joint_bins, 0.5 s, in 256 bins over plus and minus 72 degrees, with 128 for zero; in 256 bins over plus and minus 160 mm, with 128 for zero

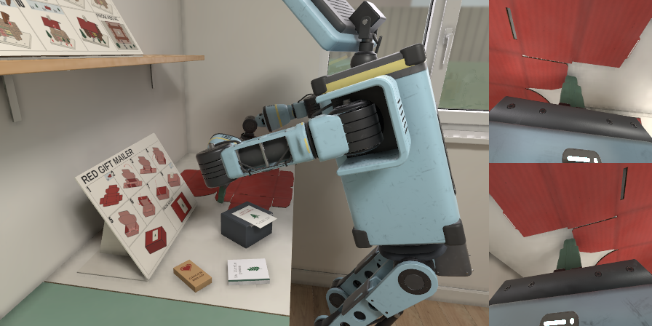R joints 98 35 -98 59 87 -62 10, 641 -320 14, 16 4 -99, -27 96 -1, 0. L joints 89 16 -89 85 -121 83 -94, 522 54 14, 17 6 -98, -26 96 1, 0. Torso joints 450. Base. Camera -61 934 535, 45 -82 -34, -87 -49 2

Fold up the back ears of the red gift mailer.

128 132 127 137 125 128 137 0 129 129 128 126 129 126 122 0 128 128 128 128
